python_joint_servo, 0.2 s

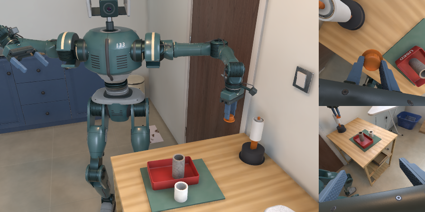R joints 73 102 -47 125 -36 64 -47, 335 -267 457, 35 75 -56, 93 -36 10, 110. L joints 40 93 -39 93 -88 90 46, 358 559 249, 0 1 -100, 71 -70 0, 33. Torso joints 425. Base. Camera 1453 278 859, -89 -2 -46, -2 100 0
right.servo_j([1.280, 1.787, -0.826, 2.180, -0.637, 1.121, -0.822])
right.gripper.move(0.110)
left.servo_j([0.690, 1.632, -0.687, 1.615, -1.531, 1.572, 0.798])
left.gripper.move(0.033)
torso.move(0.425)
base.move(0.000, 0.000, 0.000)

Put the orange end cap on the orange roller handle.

left.servo_j([0.706, 1.637, -0.655, 1.477, -1.533, 1.624, 0.579])
left.gripper.move(0.024)
